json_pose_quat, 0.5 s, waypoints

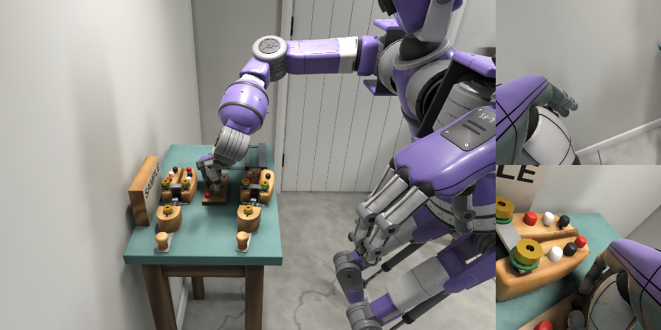R 553 -88 11, 3 -5 -100, 50 -87 6, 13, tips 18 27 106, 17 67 108, 6 43 74, -10 40 66. L 269 441 332, 0 0 -100, -98 -18 0, 96, tips 15 12 123, 21 -106 124, 4 -106 125, -13 -107 122. Base. Camera 438 709 573, 1 -85 -52, -100 -1 0
{"right": {"position": [0.553, -0.088, 0.011], "rotation": [0.028, 0.966, 0.258, 0.008], "gripper": 0.013, "thumb": [0.018, 0.027, 0.106], "index": [0.017, 0.067, 0.108], "middle": [0.006, 0.043, 0.074], "ring": [-0.010, 0.040, 0.066]}, "left": {"position": [0.269, 0.441, 0.332], "rotation": [0.001, 0.767, -0.642, -0.002], "gripper": 0.096, "thumb": [0.015, 0.012, 0.123], "index": [0.021, -0.106, 0.124], "middle": [0.004, -0.106, 0.125], "ring": [-0.013, -0.107, 0.122]}, "base": [0.000, 0.000, 0.000]}

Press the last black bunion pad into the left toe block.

{"right": {"rotation": [0.032, 0.966, 0.258, 0.006], "gripper": 0.004, "thumb": [0.018, 0.032, 0.106], "index": [0.018, 0.059, 0.108], "middle": [0.006, 0.044, 0.074], "ring": [-0.010, 0.040, 0.065]}, "left": {"position": [0.270, 0.440, 0.332]}, "base": [0.000, -0.001, 0.001]}
